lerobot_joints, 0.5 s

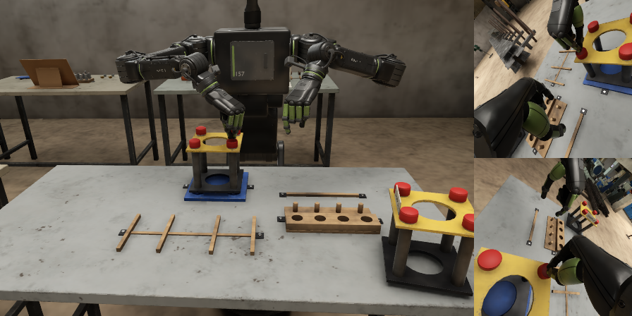R joints 85 36 -81 96 95 -60 -15, 493 -45 1003, 0 0 -100, 31 95 0, 0, tips 13 42 124, 17 50 125, 7 45 63, -10 43 56, -22 42 51. L joints 73 51 -64 116 71 -72 24, 470 138 1020, 0 0 -100, -79 62 0, 36, tips 15 -12 124, 15 -82 125, 7 -44 74, -10 -40 66, -21 -39 59. Torso joints 431. Base. Camera 1504 52 1359, -92 -8 -39, -7 100 -3
{"right_j1.pos": 85.0, "right_j2.pos": 35.8, "right_j3.pos": -81.3, "right_j4.pos": 95.5, "right_j5.pos": 95.0, "right_j6.pos": -60.1, "right_j7.pos": -14.6, "right_grip.pos": 0, "right_thumb_x.pos": 13.2, "right_thumb_y.pos": 41.5, "right_thumb_z.pos": 124.0, "right_index_x.pos": 17.2, "right_index_y.pos": 49.8, "right_index_z.pos": 125.2, "right_middle_x.pos": 6.5, "right_middle_y.pos": 44.7, "right_middle_z.pos": 63.2, "right_ring_x.pos": -10.0, "right_ring_y.pos": 43.0, "right_ring_z.pos": 56.4, "right_little_x.pos": -21.9, "right_little_y.pos": 41.5, "right_little_z.pos": 51.4, "left_j1.pos": 73.1, "left_j2.pos": 50.7, "left_j3.pos": -63.8, "left_j4.pos": 116.1, "left_j5.pos": 70.6, "left_j6.pos": -72.4, "left_j7.pos": 24.4, "left_grip.pos": 38, "left_thumb_x.pos": 14.7, "left_thumb_y.pos": -11.6, "left_thumb_z.pos": 124.2, "left_index_x.pos": 14.7, "left_index_y.pos": -81.7, "left_index_z.pos": 125.4, "left_middle_x.pos": 6.6, "left_middle_y.pos": -43.7, "left_middle_z.pos": 74.1, "left_ring_x.pos": -10.0, "left_ring_y.pos": -40.5, "left_ring_z.pos": 66.2, "left_little_x.pos": -21.1, "left_little_y.pos": -39.5, "left_little_z.pos": 59.5, "t1.pos": 431.1, "forward.pos": 0.0, "left.pos": 0.0, "turn_left.pos": 0.0}

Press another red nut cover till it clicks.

{"right_j1.pos": 87.1, "right_j2.pos": 41.3, "right_j3.pos": -81.6, "right_j4.pos": 110.5, "right_j5.pos": 92.2, "right_j6.pos": -59.9, "right_j7.pos": -3.5, "right_grip.pos": 0, "right_thumb_x.pos": 16.6, "right_thumb_y.pos": 58.9, "right_thumb_z.pos": 117.7, "right_index_x.pos": 20.4, "right_index_y.pos": 34.0, "right_index_z.pos": 118.1, "right_middle_x.pos": 6.5, "right_middle_y.pos": 44.6, "right_middle_z.pos": 62.8, "right_ring_x.pos": -10.1, "right_ring_y.pos": 42.9, "right_ring_z.pos": 56.5, "right_little_x.pos": -21.9, "right_little_y.pos": 41.5, "right_little_z.pos": 50.4, "left_j1.pos": 72.9, "left_j2.pos": 51.0, "left_j3.pos": -63.9, "left_j4.pos": 116.6, "left_j5.pos": 70.2, "left_j6.pos": -72.2, "left_j7.pos": 24.7, "left_grip.pos": 37, "left_thumb_x.pos": 14.1, "left_thumb_y.pos": -11.0, "left_thumb_z.pos": 124.0, "left_index_x.pos": 14.8, "left_index_y.pos": -82.2, "left_index_z.pos": 125.3, "left_middle_x.pos": 6.6, "left_middle_y.pos": -43.1, "left_middle_z.pos": 73.5, "left_ring_x.pos": -10.0, "left_ring_y.pos": -40.5, "left_ring_z.pos": 65.6, "left_little_x.pos": -20.8, "left_little_y.pos": -39.5, "left_little_z.pos": 59.5, "t1.pos": 434.0, "forward.pos": 0.0, "left.pos": 0.1, "turn_left.pos": 0.0}
